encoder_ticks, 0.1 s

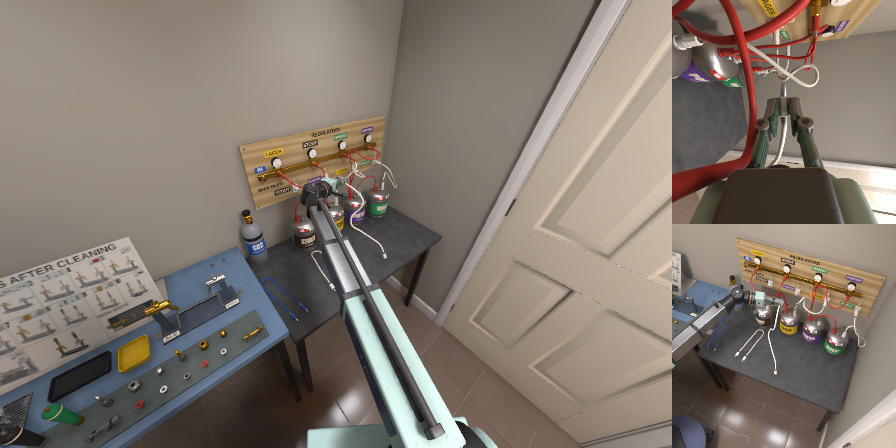R joints -16 95 153 153 -73 -54 -10, 964 84 382, 80 -57 -19, 11 -17 98, 14. Torso joints 603. Head -4 38. Camera 41 164 865, 78 -5 -62, -6 -100 0
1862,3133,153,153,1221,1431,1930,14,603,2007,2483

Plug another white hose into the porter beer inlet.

1867,3094,179,179,1200,1446,1970,0,603,2005,2483
